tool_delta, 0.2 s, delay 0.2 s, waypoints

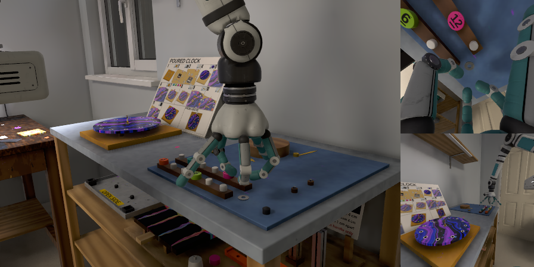R 68 245 605, 0 100 0, 60 0 -80, 30, tips 0 -23 132, 112 -36 130, 14 18 132, -13 18 132, -113 -36 129. Base. Camera 295, -1 24 97, 100 4 0

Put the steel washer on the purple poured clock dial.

R507499530500500502499t500500500i501500499m500500500r500500500l500500500 B501500500
